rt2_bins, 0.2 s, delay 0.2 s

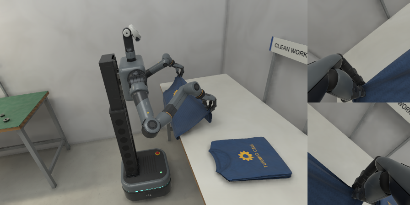R 510 -254 968, 10 2 -99, 99 8 11, 0, tips 17 37 125, 24 52 125, 6 54 126, -13 48 121. L 467 344 969, 11 1 -99, -99 -7 -11, 0, tips 16 -36 125, 24 -52 125, 6 -52 127, -13 -47 121. Base. Camera 94 -1243 1655, 5 86 -51, 99 -12 -11

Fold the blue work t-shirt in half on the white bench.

0 123 122 145 128 124 125 255 128 128 128 128 128 128 128 128 128 128 128 128 129 123 145 128 125 125 255 128 128 128 128 128 128 128 128 128 128 128 128 128 128 128
